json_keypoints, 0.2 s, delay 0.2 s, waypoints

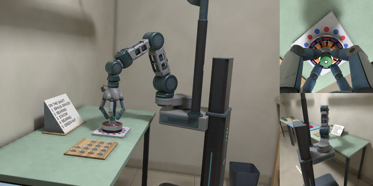R 314 450 89, 0 -1 -100, -92 -40 1, 37, tips 0 -28 157, 28 0 157, 0 28 158, -28 0 158. Base. Camera -429 1643 456, 43 -89 -16, -89 -45 5
{"arm": {"points": [313.8, 450.9, 208.8, 339.8, 461.2, 88.6, 287.2, 438.6, 88.9], "thumb": [0.0, -28.2, 157.1], "index": [27.6, 0.0, 157.4], "middle": [0.0, 28.0, 157.8], "ring": [-28.1, 0.0, 157.6]}, "base": [0.0, 0.0, 0.000]}

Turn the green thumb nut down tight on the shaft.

{"arm": {"points": [313.6, 451.1, 209.8, 338.3, 461.3, 89.7, 288.4, 439.3, 90.0], "thumb": [0.0, -26.2, 157.0], "index": [25.2, 0.0, 157.3], "middle": [0.0, 24.9, 157.8], "ring": [-25.5, 0.0, 157.6]}}
